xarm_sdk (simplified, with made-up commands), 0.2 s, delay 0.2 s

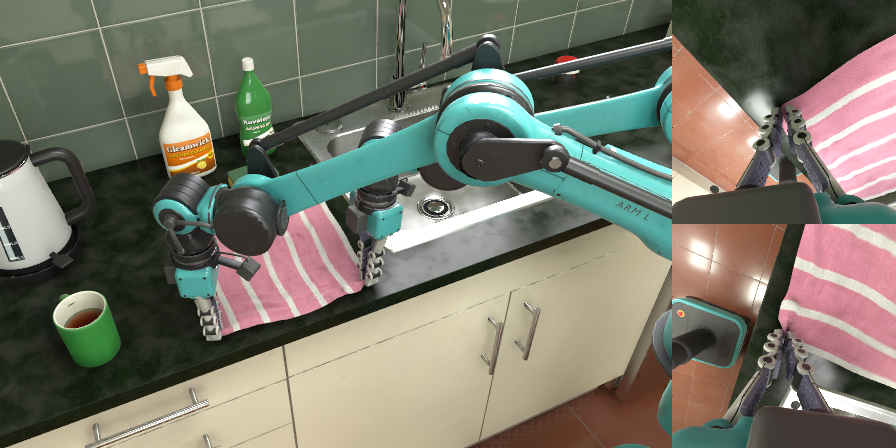R 474 459 929, -1 9 -100, 99 17 0, 5. L 475 738 929, 0 0 -100, 92 -39 0, 7. Camera -224 806 1710, 70 -29 -65, -41 -91 -3
right.set_servo_cartesian([474.3, 458.6, 929.5, 179.8, -5.2, 99.7])
right.set_gripper_position(36)
left.set_servo_cartesian([475.4, 738.4, 929.4, 179.8, 0.0, 67.3])
left.set_gripper_position(53)

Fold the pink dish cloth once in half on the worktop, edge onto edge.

right.set_servo_cartesian([478.7, 459.7, 925.7, 179.8, -5.1, 99.7])
right.set_gripper_position(6)
left.set_servo_cartesian([479.3, 737.4, 926.0, 179.7, 0.0, 67.3])
left.set_gripper_position(19)
